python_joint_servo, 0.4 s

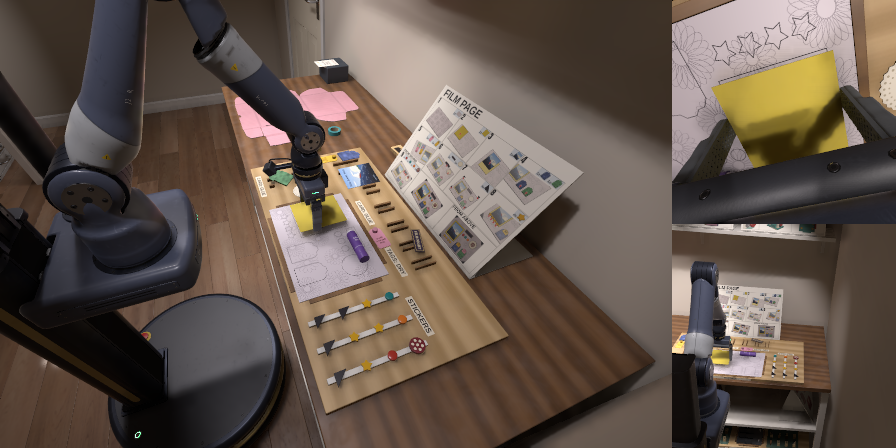R joints -1 40 103 0 37 1, 451 10 48, 0 0 -100, -1 100 0, 103. Torso joints 502. Base. Camera 307 -550 594, 25 65 -72, 94 -35 1
arm.servo_j([-0.023, 0.692, 1.796, 0.001, 0.652, 0.014])
arm.gripper.move(0.103)
torso.move(0.502)
base.move(0.000, 0.000, 0.000)

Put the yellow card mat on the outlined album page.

arm.servo_j([-0.021, 0.706, 1.792, 0.004, 0.641, 0.009])
arm.gripper.move(0.099)
